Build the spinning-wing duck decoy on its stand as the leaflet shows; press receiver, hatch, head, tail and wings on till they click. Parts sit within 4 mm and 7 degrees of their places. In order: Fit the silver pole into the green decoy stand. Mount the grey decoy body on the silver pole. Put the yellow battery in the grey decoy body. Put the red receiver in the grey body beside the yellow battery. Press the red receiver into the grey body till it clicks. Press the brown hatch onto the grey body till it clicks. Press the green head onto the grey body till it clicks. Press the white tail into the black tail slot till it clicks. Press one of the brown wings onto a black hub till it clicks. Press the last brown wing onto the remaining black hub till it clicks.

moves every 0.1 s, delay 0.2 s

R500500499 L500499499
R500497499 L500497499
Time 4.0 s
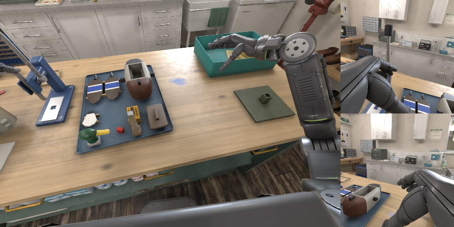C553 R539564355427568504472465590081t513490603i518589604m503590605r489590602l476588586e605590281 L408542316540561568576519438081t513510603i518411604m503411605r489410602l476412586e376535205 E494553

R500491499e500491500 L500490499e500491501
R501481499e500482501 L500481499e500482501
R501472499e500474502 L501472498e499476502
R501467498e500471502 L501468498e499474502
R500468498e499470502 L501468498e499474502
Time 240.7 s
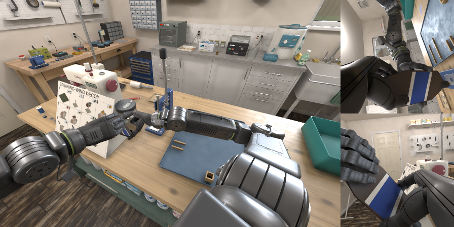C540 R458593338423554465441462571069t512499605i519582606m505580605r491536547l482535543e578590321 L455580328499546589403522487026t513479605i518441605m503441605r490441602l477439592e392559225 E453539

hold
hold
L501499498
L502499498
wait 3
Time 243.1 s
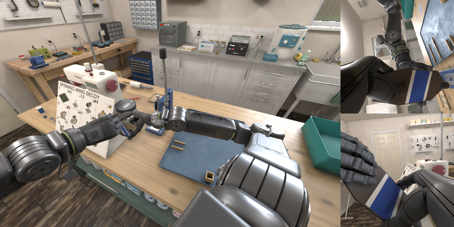C540 R458593338423554465441462571069t510499604i520582607m506580605r491536547l482535543e578590321 L455580328498546589403522487000t516463603i518453606m504457604r489459602l477458592e392559225 E453539

Lm501514491
Rt504530498
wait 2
Rt502515501i499495501m500492500
Rt499500500i500501500m500499500
Rt500499500m500501500
Rt500499500i500502500m500502500
Rt500499500m500503500
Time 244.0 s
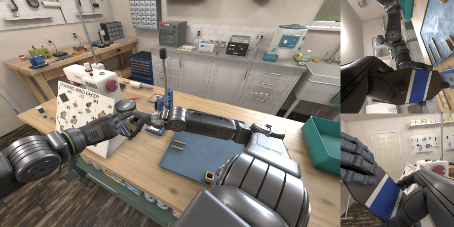C540 R458593338423554465441462571073t510496604i520583606m506581605r491536547l482535543e578589321 L455580328498546589403522487000t515463603i518453606m503457604r489459602l477458592e392559225 E453539

Rt500499500m500503500 Lt505458464i497534477
Rt501494499i500503499m500506500r500498502l500500502
Ri500504499r500498503l500499503
Rt502496500i500504499r500499505l501498503 Lr502508496
Ri500503499r500499503l501499504
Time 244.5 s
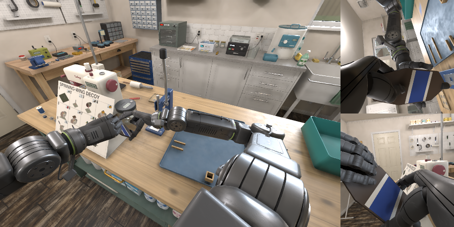C540 R458593338423554465441462571080t511493604i520585606m506586606r491535548l482535544e578589321 L455580328498546589403522487000t515463603i518453606m503457604r489459602l477458592e392559225 E453539

Ri500501500r500500502l500500503
Rr500500502
Rl500500501 Lr500505497
Rr500500502l501500501
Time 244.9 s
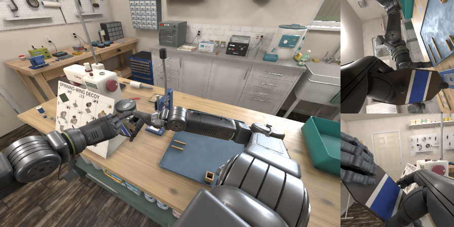C540 R458593338423554465441462571081t512490603i520588605m506588606r491534552l482533548e578589321 L455580328498546589403522487000t515463603i518453606m503457604r490461601l477458592e392559225 E453539

R505497501r500500502
R512493505l500500501 Li497535476r501504498
R522485510 Lt504458465r501502499
R529475515499500500500r500500501e523461497
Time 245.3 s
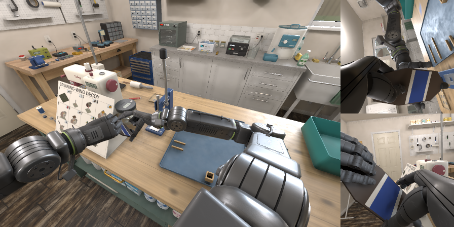C540 R459592339423554465441462571081t512490603i520588605m506588606r491534555l482533549e579587321 L455580328499546589403522487000t515463603i518453606m503457604r489462601l477458592e392559225 E453539

R529459514499499499500
R522440510498497498500 Lr502505498
R515425504498496498500
R509417499
